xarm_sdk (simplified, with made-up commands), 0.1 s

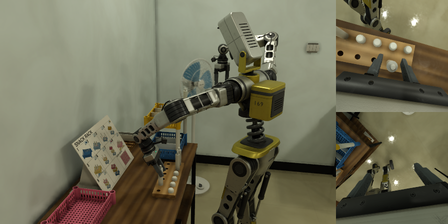R 378 -278 388, 0 0 -100, 0 -100 0, 110. L 228 452 95, -41 -26 -88, -53 85 0, 46. Base. Camera -735 1477 867, 63 -71 -32, -74 -67 -1
right.set_servo_cartesian([377.5, -277.8, 388.4, 180.0, 0.0, 0.0])
right.set_gripper_position(850)
left.set_servo_cartesian([228.3, 451.6, 94.7, -179.9, -28.9, -147.9])
left.set_gripper_position(358)
base.move(0.0, 0.0, 0.0)

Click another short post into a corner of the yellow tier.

right.set_servo_cartesian([377.3, -277.9, 388.4, 180.0, 0.0, 0.0])
left.set_servo_cartesian([228.3, 451.5, 83.8, -179.9, -28.6, -147.9])
